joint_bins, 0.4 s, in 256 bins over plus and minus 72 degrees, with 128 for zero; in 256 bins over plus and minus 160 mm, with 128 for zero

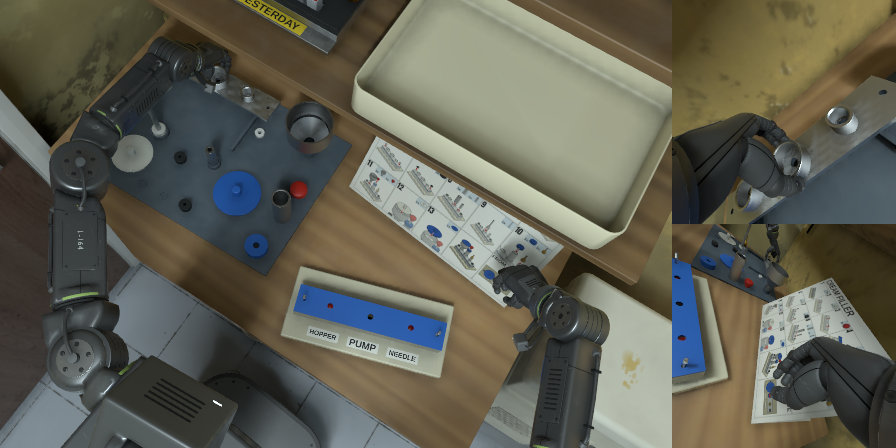R joints 107 51 -104 74 125 -63 -43, 601 -259 173, 0 0 -100, 51 86 0, 8, tips 12 29 104, 20 50 105, 5 50 105, -8 34 56, -18 32 50. L joints 96 52 -114 46 106 -42 0, 664 504 67, 0 0 -100, -99 -14 0, 44, tips 13 -11 104, 20 -67 105, 6 -68 105, -8 -34 50, -18 -33 45. Torso joints 719. Base. Camera 182 -125 1251, 29 17 -94, 60 -79 5

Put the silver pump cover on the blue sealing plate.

128 128 128 128 128 128 128 25 128 128 128 128 128 128 128 128 128 128 128 128 128 128 128 129 128 127 128 129 128 128 91 128 128 128 128 128 128 128 128 128 128 128 127 128 128 127 128 128 128 128
